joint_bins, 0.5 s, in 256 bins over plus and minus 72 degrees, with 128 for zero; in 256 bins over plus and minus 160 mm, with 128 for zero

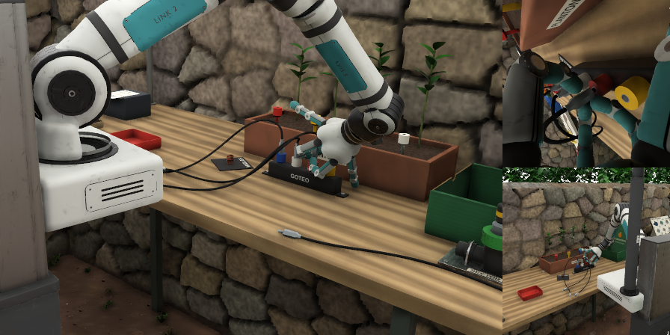R joints 21 49 89 57 70 107, 644 -10 71, 13 79 -60, -93 -12 -36, 18, tips 0 -20 129, 113 -37 129, 5 14 129, -11 13 132, -121 -39 120. Torso joints 690. Base. Camera -331 -832 476, 65 69 -33, 73 -68 4

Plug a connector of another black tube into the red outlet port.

128 127 129 129 129 127 38 128 130 131 128 128 128 133 127 130 128 128 128 131 129 132 128 128 128 128
